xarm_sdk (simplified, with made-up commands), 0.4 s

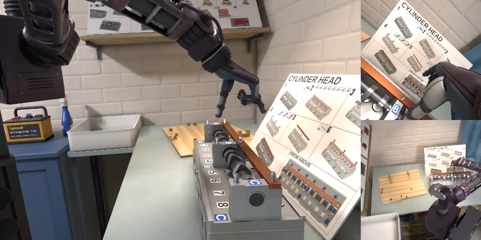R 271 -577 198, 5 1 -100, 69 -72 3, 60, tips 13 -10 103, 13 89 104, 5 36 65, -8 33 58, -18 33 51. Base. Camera -203 -811 294, 74 64 -21, 65 -76 -5
arm.set_servo_cartesian([270.6, -576.8, 198.2, 178.4, -2.6, 43.9])
arm.set_gripper_position(637)
arm.move_thumb(12.6, -10.3, 103.3)
arm.move_index(12.6, 89.5, 103.6)
arm.move_middle(5.0, 36.1, 65.3)
arm.move_ring(-8.5, 33.3, 57.8)
arm.move_little(-18.1, 32.6, 51.0)
base.move(0.0, 0.0, 0.0)

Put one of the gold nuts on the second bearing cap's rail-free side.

arm.set_servo_cartesian([284.0, -555.0, 206.3, 178.4, -2.7, 45.9])
arm.set_gripper_position(381)
arm.move_thumb(12.7, 7.7, 92.2)
arm.move_index(12.6, 71.9, 93.2)
arm.move_middle(5.0, 37.1, 62.1)
arm.move_ring(-8.2, 33.1, 56.0)
arm.move_little(-17.8, 32.6, 50.2)
